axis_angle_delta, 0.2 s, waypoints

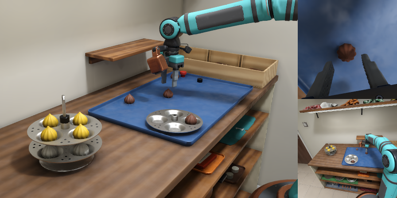R 644 212 70, 0 1 -100, -100 8 0, 50. Camera -189 1239 492, 63 -69 -35, -73 -69 3

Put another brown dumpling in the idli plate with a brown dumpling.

position: 0.1 -0.1 -0.1; rotation: -0.88 -0.32 0.34 0.7
